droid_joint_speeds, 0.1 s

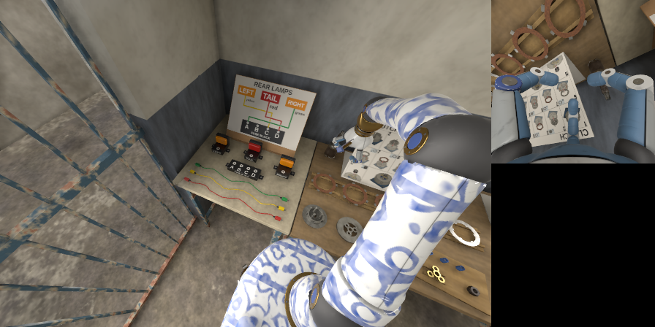R joints 3 31 6 91 -12 45 -17, 617 -10 1017, 25 -8 -97, 87 45 18, 48, tips 0 -32 133, 27 16 133, -27 16 133. Torso joints 568. Base. Camera 6 181 1583, 54 25 -81, 42 -91 0

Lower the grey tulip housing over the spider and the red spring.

[-0.12, 0.45, 0.00, -0.74, -0.02, 0.30, 0.05, 0.66, 0.000, 0.000, 0.000, 0.000, 0.000, 0.000, 0.000, 0.000, 0.000, 0.000, 0.000, 0.000, 0.00]
